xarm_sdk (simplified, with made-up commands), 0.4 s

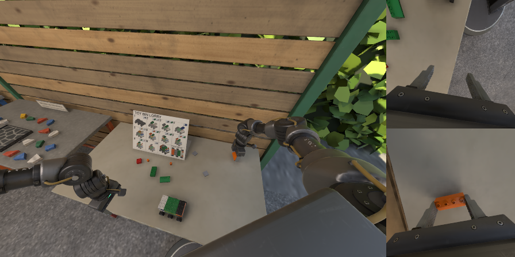R 521 -487 38, 0 0 -100, -95 32 0, 63. L 428 250 151, 0 0 -100, -82 57 0, 77. Base. Camera 128 -27 815, 68 -24 -70, -33 -94 0
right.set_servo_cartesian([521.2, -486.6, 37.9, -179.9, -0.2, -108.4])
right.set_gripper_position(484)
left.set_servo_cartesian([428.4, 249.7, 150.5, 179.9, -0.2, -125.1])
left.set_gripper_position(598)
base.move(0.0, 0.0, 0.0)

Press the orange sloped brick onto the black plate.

right.set_servo_cartesian([488.4, -409.4, 70.6, -180.1, -0.1, -78.8])
right.set_gripper_position(399)
left.set_servo_cartesian([428.0, 249.7, 150.7, 179.9, -0.2, -125.1])
base.move(0.1, 0.0, 0.0)
